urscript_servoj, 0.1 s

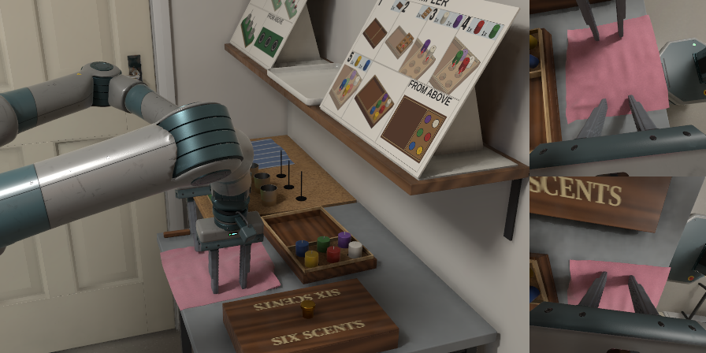R joints 110 13 -128 100 -69 46 -18, 585 -2 15, 0 17 -98, -100 -1 0, 50. L joints 93 47 -105 107 100 -60 -34, 584 176 17, 0 -35 -94, -100 -1 0, 50. Torso joints 573. Base. Camera 324 -1124 751, 27 88 -39, 95 -30 -1
servoj([1.9190, 0.2328, -2.2272, 1.7376, -1.2096, 0.8099, -0.3196]) # right
rq_move(155) # right
servoj([1.6242, 0.8209, -1.8262, 1.8639, 1.7421, -1.0511, -0.5955]) # left
rq_move(156) # left
set_torso([0.573])
set_base([0.000, 0.000, 0.0000])

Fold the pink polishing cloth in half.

servoj([1.9151, 0.2512, -2.2273, 1.7463, -1.2223, 0.8113, -0.3225]) # right
servoj([1.6204, 0.8366, -1.8261, 1.8620, 1.7429, -1.0524, -0.6130]) # left
set_base([0.000, 0.000, -0.0002])
